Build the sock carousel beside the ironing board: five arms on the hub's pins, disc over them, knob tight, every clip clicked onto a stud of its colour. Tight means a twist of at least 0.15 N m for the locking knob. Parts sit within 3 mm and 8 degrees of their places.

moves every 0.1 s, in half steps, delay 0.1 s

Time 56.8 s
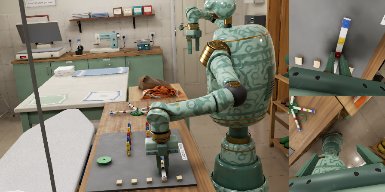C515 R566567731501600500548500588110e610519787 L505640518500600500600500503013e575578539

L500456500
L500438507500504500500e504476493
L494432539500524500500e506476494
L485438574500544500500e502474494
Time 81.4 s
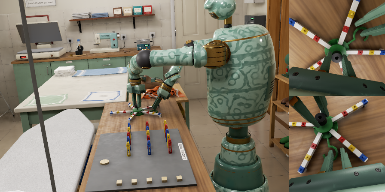C515 R501644710446584499497500600021e566565764 L480636703500600500569500427028e496558636

R494508501 L500506500
L500504500
R501500498
hold
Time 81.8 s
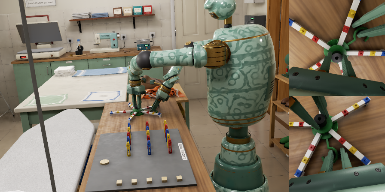C515 R500645710446584499497500600021e566566764 L480637703500600500569500427028e497558636

hold
hold
R500498500500500500489 L501500498502528501500
L501502498502558501500
L501502498499582502500
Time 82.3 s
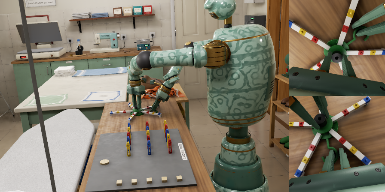C515 R500645710446584499497500600010e565566764 L480637703500600500557500418028e496560635

L503502499497600501500
L501502498498608499500
L501502498498612499500
L501502498498612499500
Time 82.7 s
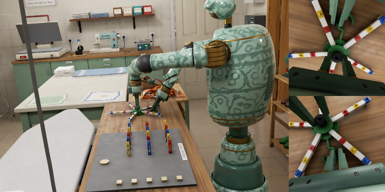C515 R500645709446584499497500600010e565566764 L480637703499600500486500401028e496564634

L501502498498610499500e501514498
L501504498498610499500
L501504498497610498500
L501504498496610500500
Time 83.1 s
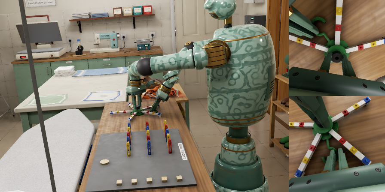C515 R500645709446584499497500600010e566566764 L480637703500600501417500445028e497567633

L501504498497610501500
L501504498498610499500
L501504498498610499500
L501504498497612501500
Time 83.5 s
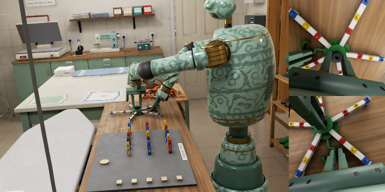C515 R500645709446584499497500600010e565566764 L480637703500600501403499524028e497571633

L502504497497610501500
L502504497496610500500
L501504498497610498500e503508502
L501504498497610498500
